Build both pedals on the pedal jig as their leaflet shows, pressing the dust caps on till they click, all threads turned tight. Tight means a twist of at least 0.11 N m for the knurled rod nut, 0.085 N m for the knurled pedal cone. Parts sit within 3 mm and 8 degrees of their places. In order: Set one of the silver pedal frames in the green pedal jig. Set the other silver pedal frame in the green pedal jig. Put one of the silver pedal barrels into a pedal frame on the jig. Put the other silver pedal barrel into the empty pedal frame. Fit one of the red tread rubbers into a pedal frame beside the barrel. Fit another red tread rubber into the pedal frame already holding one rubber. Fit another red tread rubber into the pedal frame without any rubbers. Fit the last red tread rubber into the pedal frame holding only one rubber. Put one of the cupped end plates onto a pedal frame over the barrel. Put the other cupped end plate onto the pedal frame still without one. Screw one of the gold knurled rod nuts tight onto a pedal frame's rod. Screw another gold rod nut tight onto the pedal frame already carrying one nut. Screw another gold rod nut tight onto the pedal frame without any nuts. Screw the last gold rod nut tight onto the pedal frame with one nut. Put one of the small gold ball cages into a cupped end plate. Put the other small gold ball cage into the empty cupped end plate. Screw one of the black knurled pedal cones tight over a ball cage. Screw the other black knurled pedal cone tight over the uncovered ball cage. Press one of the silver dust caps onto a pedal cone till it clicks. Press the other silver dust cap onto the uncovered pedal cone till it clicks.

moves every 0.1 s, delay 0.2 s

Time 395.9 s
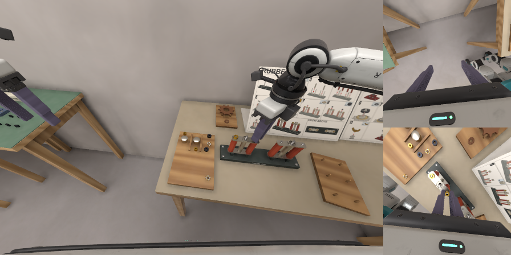C549 R561590321500600500587500549015e622522278 L387567319500600500598500481092e373507246 E499548

R500503500500557501500e500497499
R500503500500558501500
R500503500500558500500
R500503500500557500500e499496500
R500503500500557500500
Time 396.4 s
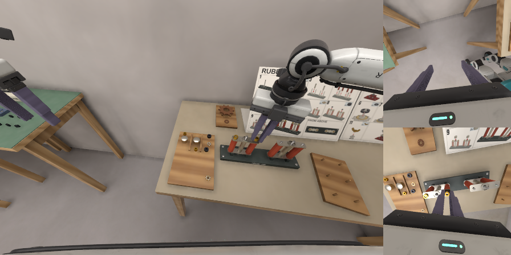C549 R561590321500600500579501439015e622521278 L387567319500600500598500481092e373507246 E499548

R500503500500558500500
R500503500500558500500
R500503500500558500500e501498499
R500503500500558500500
R500503500500557500500
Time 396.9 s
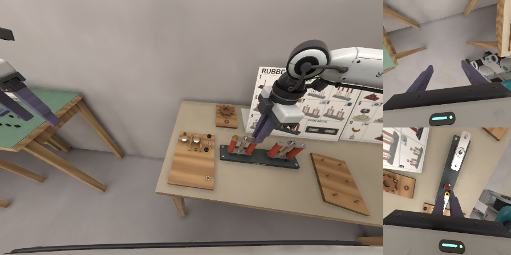C549 R561591321500600500482500402015e622519277 L387568319500600500598500481092e373507246 E499548

R500503501501557500500e500496499
R500503501501558500500
R500503500500558500500
R500503500500558500500e499496500
R500503501500558500500
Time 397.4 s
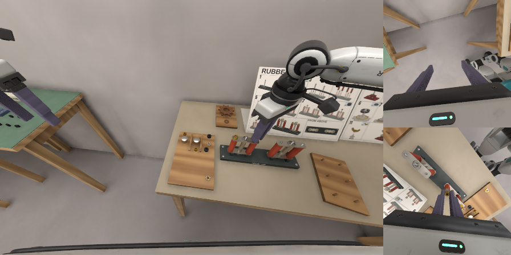C549 R561591321501600501404501471015e622518278 L387568319500600500598500481092e373507246 E499548

R500503501500557500500
R500503500500557500500
R500503500500558500500e500496499
R500503500500558500500
R500503500500558500500
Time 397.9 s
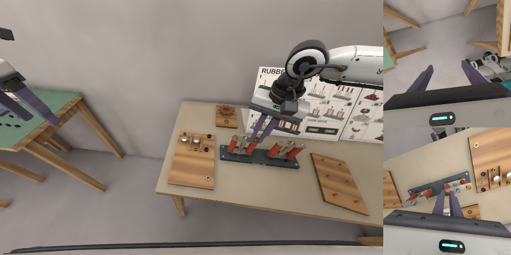C549 R561591321501600500423501563015e621516278 L387567319500600500598500481092e373507246 E499548

R500503500500556500500e500496499
R500503500500550500500
R500503500500541500500
R500503500500524500500
hold
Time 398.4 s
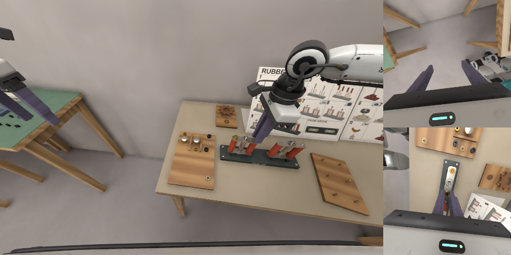C549 R561591321500600500516500599015e621514277 L387567319500600500598500481092e373507246 E499548

R500503500500502500500
hold
hold
R500501500500500500510
R500500500500500500508
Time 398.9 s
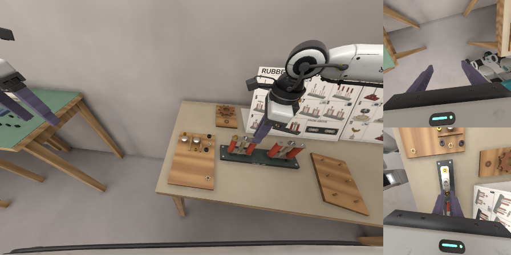C549 R561591321500600500537500593015e621514277 L387568319500600500598500481092e373507246 E499548

hold
R500500500500497500500
R500499500500484500500
R500499500500469500500e500500500
R501500500500457500500
R500500500500450500500
R500500500500447500500e500501500
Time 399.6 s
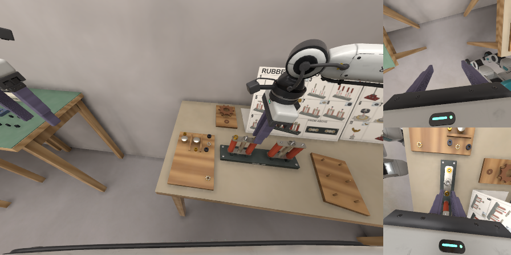C549 R561590321500600500504500600023e621514277 L387567319500600500598500481092e373507245 E499548

R500499501500447500500
R500499500500447500500
R500500500500447500500
R500500500500446500500
R500500500500446500500e501503500
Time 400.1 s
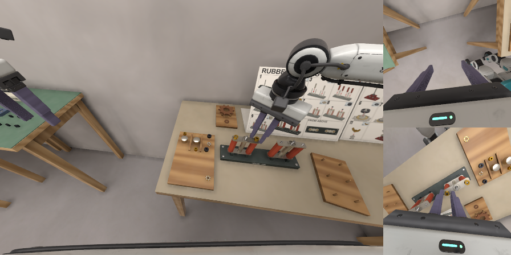C549 R561590321501600500424500565023e621516277 L387567319500600500598500481092e373507245 E499548

R500500500500447500500
R500501500500447500500
R500501500500447500500e500501500
R500500500500446500500
R500499500500446500500
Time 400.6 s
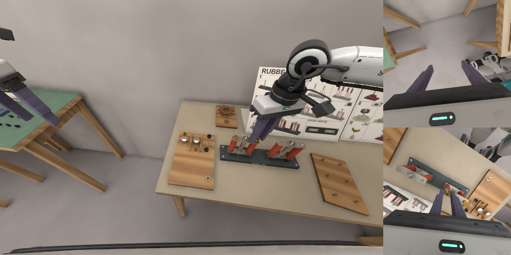C549 R561590321500600501409500458023e622518277 L387568319500600500598500481092e373507245 E499548

R500500500500447500500
R500501500500447500500e500501500
R500500500500447500500
R500499500500447500500
R500500500500446500500
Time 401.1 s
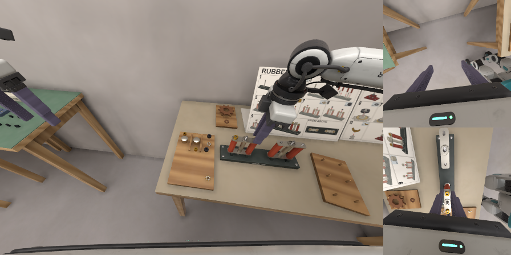C549 R561590321500600501479501402023e622519277 L387568319500600500598500481092e373507245 E499548

R500501500500446500500e499501501
R500500500500447499500
R500499500500447499500
R500500500500446500500
R500501500500446500500e500500500
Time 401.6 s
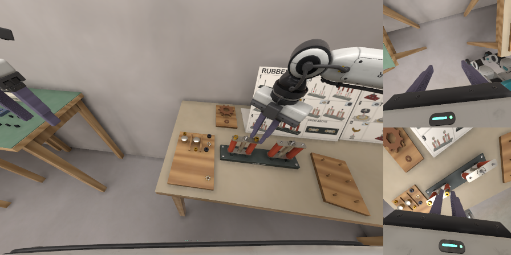C549 R561590321500600501573501432023e622521277 L387567319500600500598500481092e373507245 E499548

R500500500500447500500
R500500500500447500500
R500500500500448499500
R500500500500453499500
R500500500500462500500
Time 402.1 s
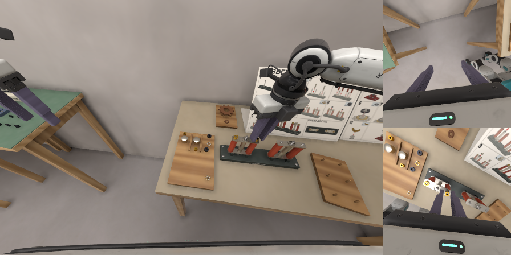C549 R561590321499600500593501537023e622523278 L387567319500600500598500481092e373507245 E499548

R500500500500479500500
R500500500500493500500
R500500500
hold
R500500500500501500477
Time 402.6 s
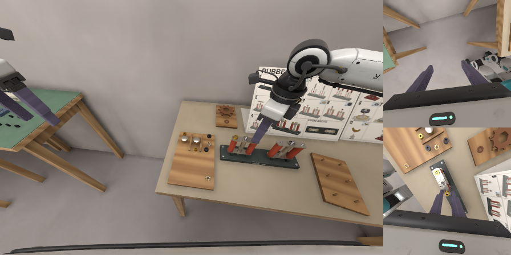C549 R561590321500600500566500575023e622524278 L387567319500600500598500481092e373507245 E499548

hold
hold
hold
hold
hold
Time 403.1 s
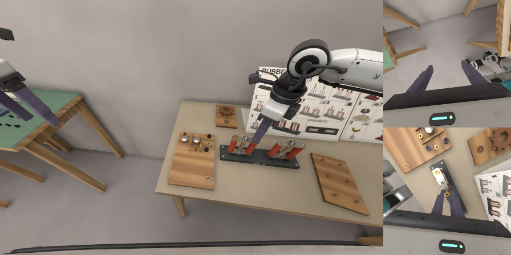C549 R561590321500600500567500575014e622524278 L387568319500600500598500481092e373507245 E499548

R500500500500502500500
R500500500500516500500e499496500
R500501500500531500500
R500502500500543500500
R500503500500550500500
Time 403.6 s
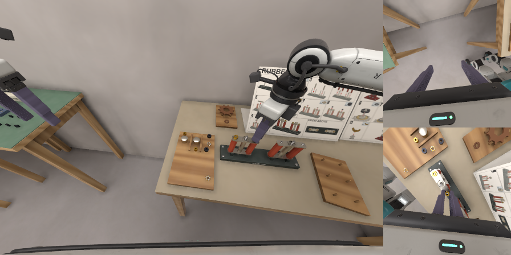C549 R561590321500600500579500562014e622523278 L387567319500600500598500481092e373507245 E499548

R500503500500553500500e499496500
R500503500500554500500
R500503500500553500500
R500503500500553500500
R500503500500554500500e501498499
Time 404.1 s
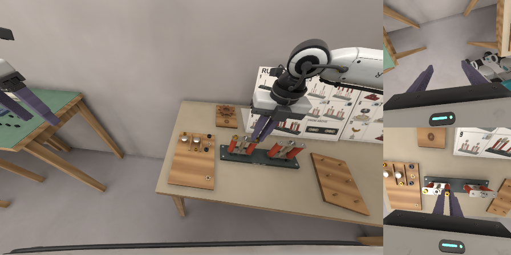C549 R561590321500600500595500470014e622521278 L387567319500600500598500481092e373507246 E499548

R500503500500554500500
R500503500500553500500
R500503500500553500500e500496499
R500503500500554500500
R500503500500554500500
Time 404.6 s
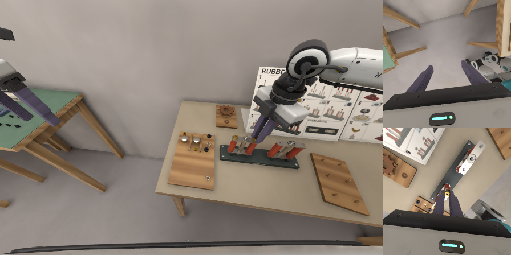C549 R561590321500600500513500401014e622520278 L387568319500600500598500481092e373507246 E499548

R500503500501553500500
R500503500501553500500
R500503500500554500500e499495500
R500503500500554501500
R500503500500553500500
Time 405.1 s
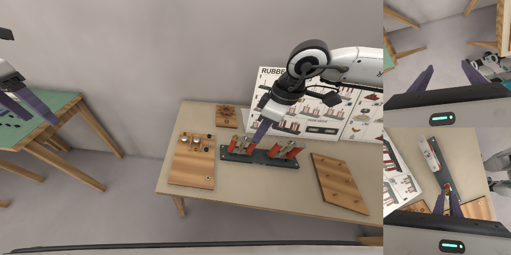C549 R561590321500600501428501430014e622519277 L387567319500600500598500481092e373507246 E499548

R500503500500553500500
R500503500500554500500
R500503500500554500500e499496500
R500503500500553500500
R500503500500553500500
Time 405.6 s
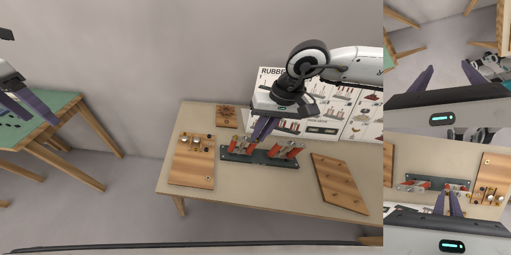C549 R561590321501600500403501526014e622518278 L387567319500600500598500481092e373507246 E499548

R500503500500554500500
R500503500500554500500e500496499
R500503500500553500500
R500503500500552500500
R500503500500547500500
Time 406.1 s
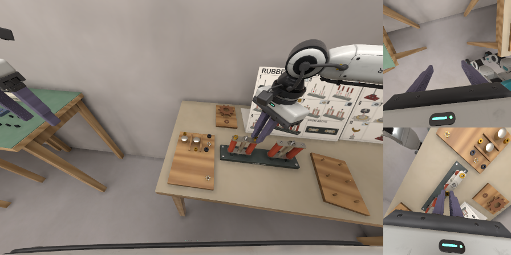C549 R561590321501600500472500596014e621515277 L387567319500600500598500481092e373507246 E499548

R500503500500538500500e500496499
R500503500500522500500
hold
R500503500500501500500
hold
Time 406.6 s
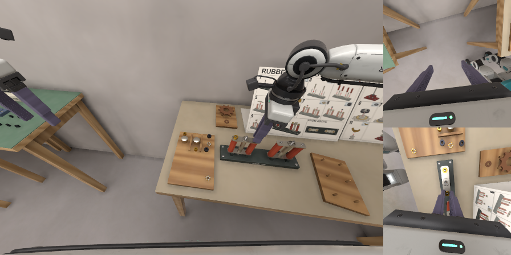C549 R561591321500600500538500593014e621514277 L387568319500600500598500481092e373507246 E499548

R500503500500499500510
R500501500500499500509
R500500500
hold
R500499500500497500500
R500500500500484500500
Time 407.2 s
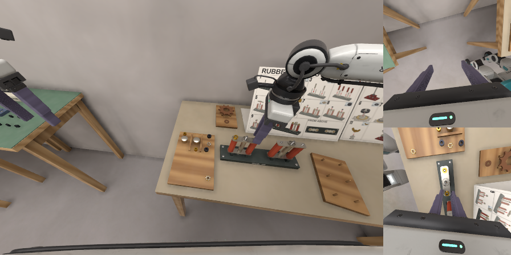C549 R561591321500600499538500593023e621514277 L387568319500600500598500481092e373507245 E499548

R500500500500469500500
R500500500500457500500
R500500500500449500500e501503500
R501500500500447500500
R500500500500447500500
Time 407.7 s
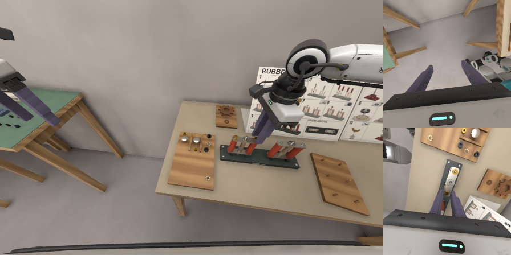C549 R561590321500600500486500599023e621515277 L387568319500600500598500481092e373507245 E499548

R500501500500446500500e500501500
R500501500500446500500
R500499500500447500500
R500500500500447500500
R500500501500447500500
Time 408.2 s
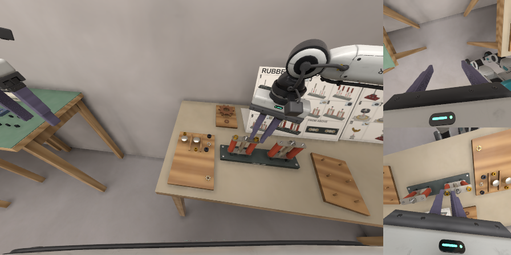C549 R561590321501600500408501538023e621516277 L387567319500600500598500481092e373507245 E499548

R500500500500447500500e500501500
R500500500500446500500
R500500500500446500500
R500500500500447500500
R500501500500447500500e500501500
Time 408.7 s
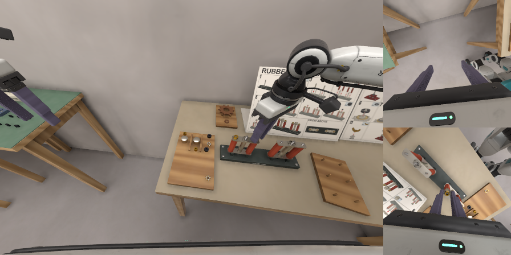C549 R561590321500600501420501440023e622518277 L387567319500600500598500481092e373507245 E499548

R500500500500446500500
R500500500500446500500
R500500500500447500500
R500500500500447500500e499500501
R500500500500447499500
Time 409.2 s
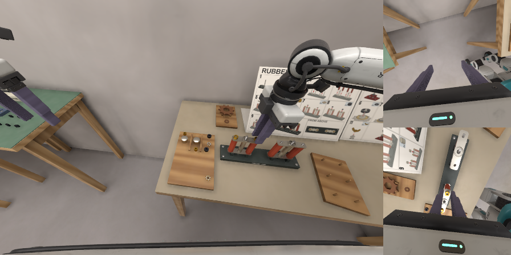C549 R561590321500600501510501400023e622520277 L387567319500600500598500481092e373507245 E499548

R500500500500446500500
R500500500499446500500
R500500500500447499500e499500501
R500500500500447500500
R500500500500446500500
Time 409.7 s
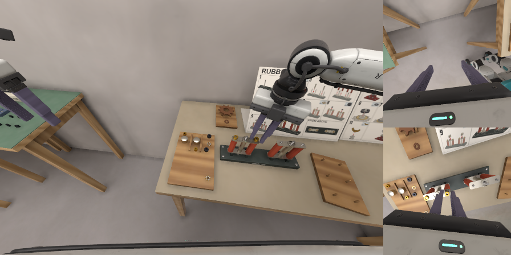C549 R561590321500600500594500467023e622522277 L387568319500600500598500481092e373507245 E499548

R500501500500446500500
R500500500500448500500e499500501
R500500500500454500500
R500500500500462499500
R500500500500478499500
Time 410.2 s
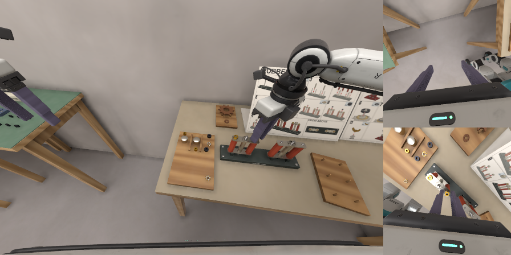C549 R561590321499600500584501554023e622523278 L387567319500600500598500481092e373507245 E499548

R500500500500493500500
hold
hold
R500500500500500500477
hold
hold
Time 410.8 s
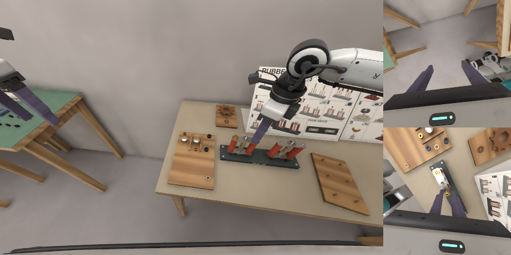C549 R561590321500600500566500575023e622523278 L387567319500600500598500481092e373507245 E499548

hold
hold
hold
R500500500500509500500
R500501500500524500500
R500502500500538500500
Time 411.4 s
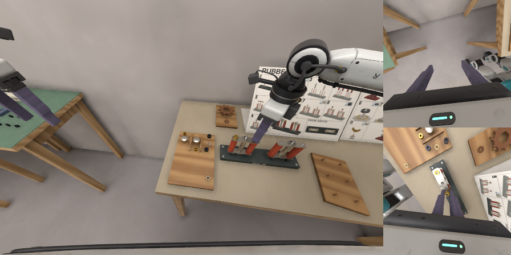C549 R561590321500600500568500574015e622523278 L387567319500600500598500481092e373507245 E499548

R500502500500547500500e501498499
R500503500500552500500
R500503500500554500500e500496499
R500503500500554500500
R500503500500553500500
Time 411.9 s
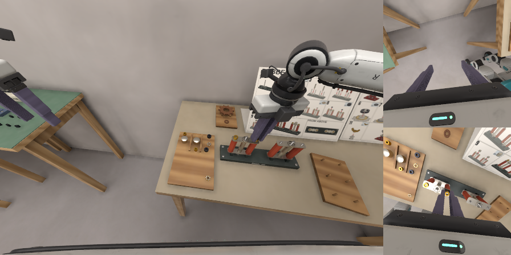C549 R561591321500600500599500490015e622522278 L387568319500600500598500481092e373507246 E499548

R500503500500553501500
R500503500500554501500e500497499
R500503500500554500500
R500503500500553500500
R500503500500553500500
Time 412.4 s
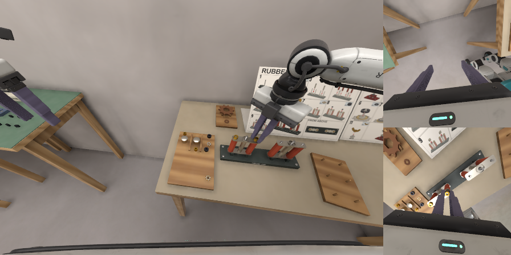C549 R561590321500600500551500414015e622521277 L387567319500600500598500481092e373507246 E499548

R500503500500554500500e499496500
R500503500500554500500
R500503500501553500500
R500503500501553500500
R500503500500554500500
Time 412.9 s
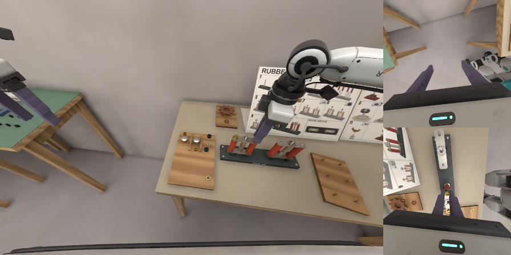C549 R561590321500600501444501417015e622519277 L387567319500600500598500481092e373507246 E499548

R500503501500554500500e500497500
R500503500500554500500
R500503500500554500500
R500503500500553500500e499496500
R500503500500553500500
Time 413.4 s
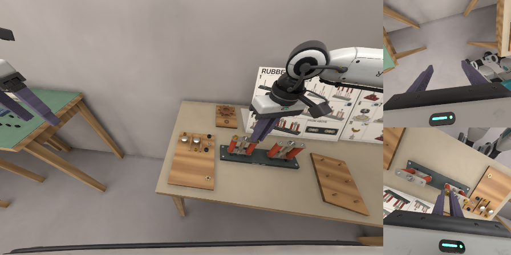C549 R561591321500600500400500495015e622519278 L387568319500600500598500481092e373507246 E499548

R500503500500554500500
R500503500500554500500
R500503500500553500500e499497500
R500503500500553500500
R500503500500554500500
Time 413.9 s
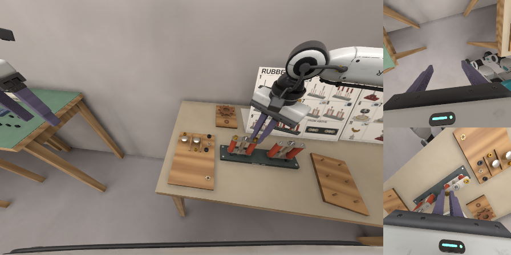C549 R561591321500600500444500583015e622517277 L387568319500600500598500481092e373507246 E499548

R500503500500550500500e498494500
R500503500500543500500
R500503500500531500500
R500503500500514500500
hold
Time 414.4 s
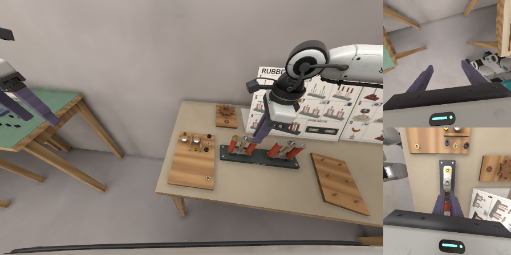C549 R561591321500600500531500595015e621514277 L387568319500600500598500481092e373507246 E499548

hold
R500501500500500500510
R500500500500500500508
hold
R500500500500497500500
R500500500500483500500
R500500500500468500500
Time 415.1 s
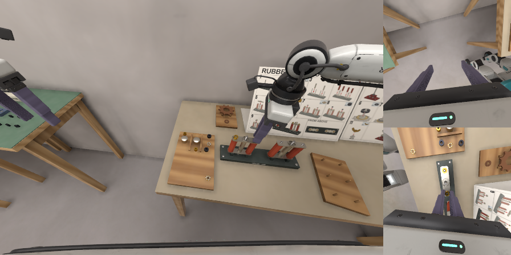C549 R561591321500600500538500593015e621514277 L387567319500600500598500481092e373507245 E499548

R500500500500457500500
R500500500500450500500
R501500500500447500500e500501500
R501500500499446500500
R500500500500446500500
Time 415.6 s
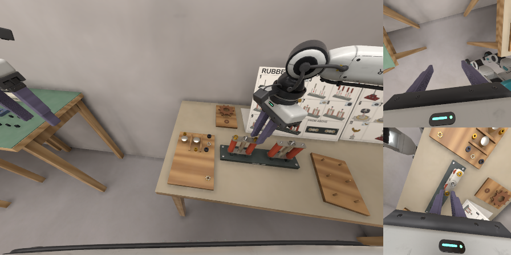C549 R561591321500600500466500594023e621516277 L387567319500600500598500481092e373507245 E499548

R500500500500447500500
R500500500500447500500e500501500
R500500501500447500500
R499500500500446500500
R500500500500446500500
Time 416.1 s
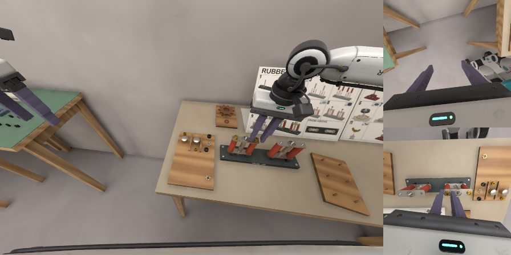C549 R561590321501600500400501509023e622518277 L387567319500600500598500481092e373507245 E499548

R500500500500447500500e501503500
R500501500500447500500
R500500500500446500500
R500500500500446500500e499499500
R500500500500447500500
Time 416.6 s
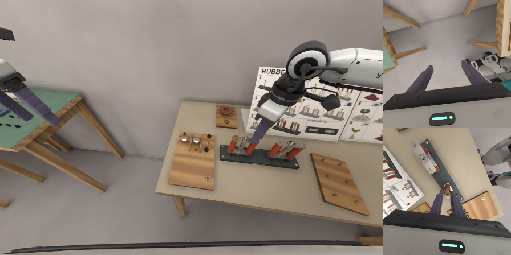C549 R561591321500600501442501419023e622520277 L387568319500600500598500481092e373507245 E499548

R500500500500447500500
R500500500499446500500
R500500500499446500500
R499500500500447500500e501502500
R500501500500447500500
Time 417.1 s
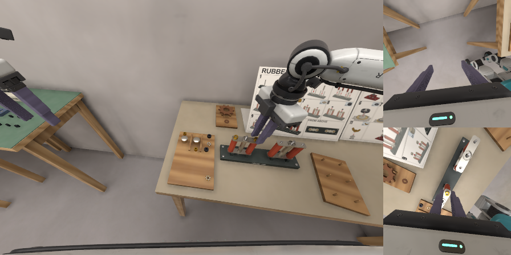C549 R561590321500600500540500408023e622521277 L387567319500600500598500481092e373507245 E499548

R500500500500446500500
R500500500500446500500e500500500
R500500500500447500500
R500500500500447500500
R500500500500446500500
